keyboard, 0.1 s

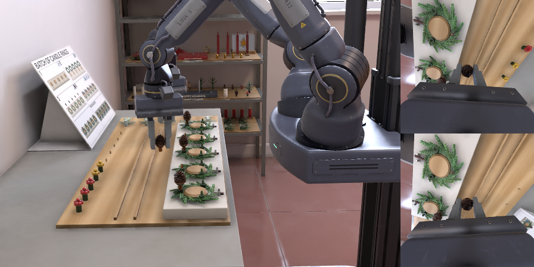R -108 367 1393, -1 100 0, -89 -1 -46, 26. L -106 368 1148, -1 100 0, -97 -1 -22, 26. Base. Camera 459, -1 29 96, 100 2 0

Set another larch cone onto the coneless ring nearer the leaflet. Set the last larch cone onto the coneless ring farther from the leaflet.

R> d12 r2 s9 q10 x6 L> d12 r3 s13 q8 x6
